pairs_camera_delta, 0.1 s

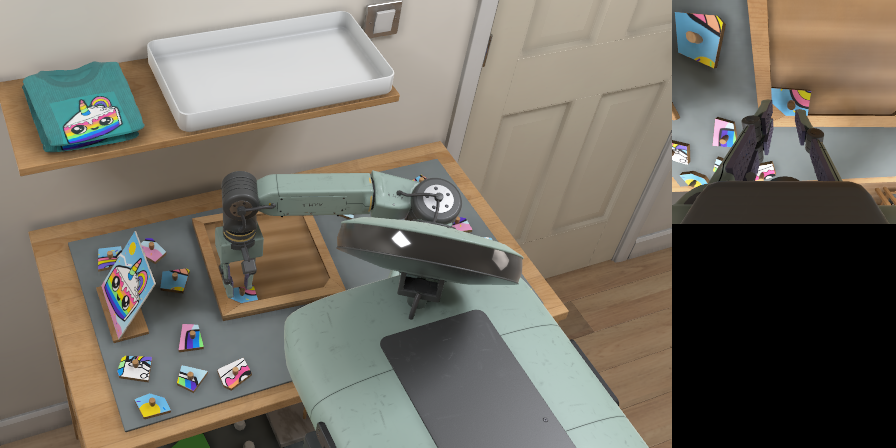R -199 119 1814, -9 70 71, 94 -17 29, 29. Base. Camera 1463, 9 -70 -71

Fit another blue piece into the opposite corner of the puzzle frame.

position x=-31 y=+24 z=-28 rotation rx=-0.4 ry=+2.8 rz=+2.9 grip=+31 | base forward=+0 left=+0 turn_left=+0.0
